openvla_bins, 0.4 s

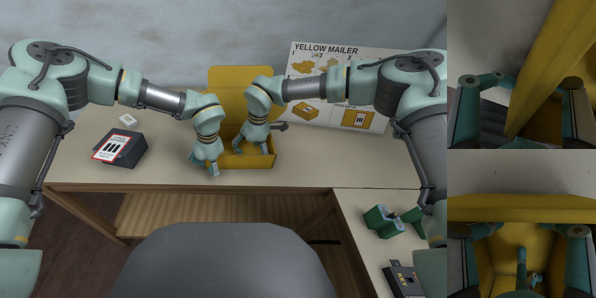R 102 7 665, 1 64 77, -48 67 -56, 67, tips 0 -41 143, 36 21 143, -36 21 143. L -50 63 630, -3 65 76, 57 -61 55, 22, tips 0 20 131, 19 -7 128, -14 -8 127. Base. Head 0 48. Camera 516, 0 -67 -75

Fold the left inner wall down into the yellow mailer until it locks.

128 128 128 128 128 128 136 128 128 128 128 128 128 128 127 127 127 126 126 128 128 128 11 128 126 127 128 130 127 128 128 129 128 128 128 128 128
